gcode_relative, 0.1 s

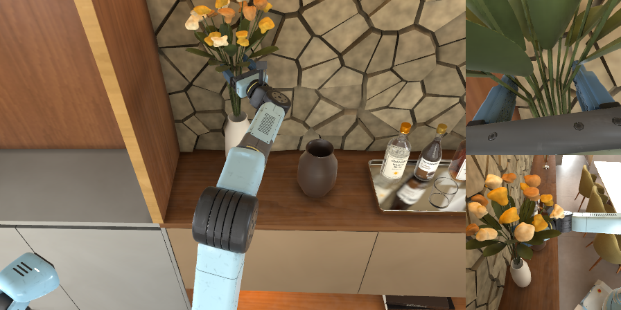R 759 529 1429, 21 97 15, 97 -22 4, 71. Camera 76 -310 2097, 43 57 -70, 75 -66 -7

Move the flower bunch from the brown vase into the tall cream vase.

G91 G1 X0.7 Y0.8 Z-13.5 A0.0 B0.0 C0.0 S68.5
